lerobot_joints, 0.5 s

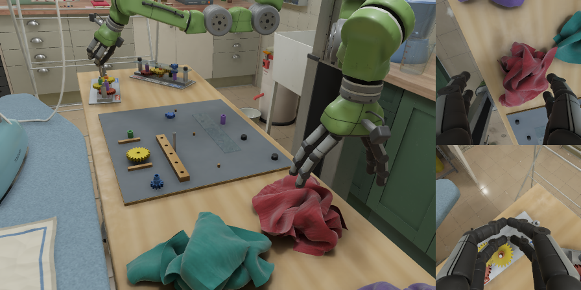R joints 10 12 64 31 9 -91 148, 692 -381 109, 43 -38 -82, -66 -75 0, 0, tips 18 -8 146, 18 5 146, -18 10 147, -18 -10 147. L joints 49 -6 96 21 123 144 -125, 377 536 122, 0 0 -100, 95 -32 0, 126, tips 18 74 147, 18 -74 147, -18 -74 147, -18 74 147. Torso joints 704. Base. Camera 787 893 454, -37 -79 -49, -91 40 4
{"right_j1.pos": 10.0, "right_j2.pos": 11.9, "right_j3.pos": 63.9, "right_j4.pos": 31.4, "right_j5.pos": 9.2, "right_j6.pos": -91.5, "right_j7.pos": 147.8, "right_grip.pos": 0, "right_thumb_x.pos": 18.5, "right_thumb_y.pos": -8.4, "right_thumb_z.pos": 145.6, "right_index_x.pos": 18.4, "right_index_y.pos": 4.7, "right_index_z.pos": 145.7, "right_middle_x.pos": -18.4, "right_middle_y.pos": 9.7, "right_middle_z.pos": 147.3, "right_ring_x.pos": -18.4, "right_ring_y.pos": -9.7, "right_ring_z.pos": 147.3, "left_j1.pos": 48.9, "left_j2.pos": -6.2, "left_j3.pos": 96.0, "left_j4.pos": 21.3, "left_j5.pos": 122.9, "left_j6.pos": 144.2, "left_j7.pos": -124.6, "left_grip.pos": 100, "left_thumb_x.pos": 18.4, "left_thumb_y.pos": 74.0, "left_thumb_z.pos": 146.6, "left_index_x.pos": 18.4, "left_index_y.pos": -74.1, "left_index_z.pos": 146.5, "left_middle_x.pos": -18.4, "left_middle_y.pos": -74.1, "left_middle_z.pos": 146.5, "left_ring_x.pos": -18.4, "left_ring_y.pos": 74.1, "left_ring_z.pos": 146.5, "t1.pos": 704.1, "forward.pos": 0.0, "left.pos": 0.0, "turn_left.pos": 0.0}

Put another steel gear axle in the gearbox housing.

{"right_j1.pos": 10.0, "right_j2.pos": 11.0, "right_j3.pos": 62.6, "right_j4.pos": 31.7, "right_j5.pos": 8.0, "right_j6.pos": -89.0, "right_j7.pos": 147.4, "right_grip.pos": 0, "right_thumb_x.pos": 18.5, "right_thumb_y.pos": -6.2, "right_thumb_z.pos": 144.6, "right_index_x.pos": 18.4, "right_index_y.pos": 0.8, "right_index_z.pos": 144.4, "right_middle_x.pos": -18.4, "right_middle_y.pos": 2.6, "right_middle_z.pos": 144.7, "right_ring_x.pos": -18.4, "right_ring_y.pos": -2.5, "right_ring_z.pos": 144.7, "left_j1.pos": 48.9, "left_j2.pos": -6.1, "left_j3.pos": 96.0, "left_j4.pos": 21.3, "left_j5.pos": 122.9, "left_j6.pos": 144.2, "left_j7.pos": -124.6, "left_grip.pos": 100, "left_thumb_x.pos": 18.4, "left_thumb_y.pos": 74.0, "left_thumb_z.pos": 146.6, "left_index_x.pos": 18.4, "left_index_y.pos": -74.1, "left_index_z.pos": 146.5, "left_middle_x.pos": -18.4, "left_middle_y.pos": -74.1, "left_middle_z.pos": 146.5, "left_ring_x.pos": -18.4, "left_ring_y.pos": 74.1, "left_ring_z.pos": 146.5, "t1.pos": 704.1, "forward.pos": 0.1, "left.pos": 0.0, "turn_left.pos": 0.0}
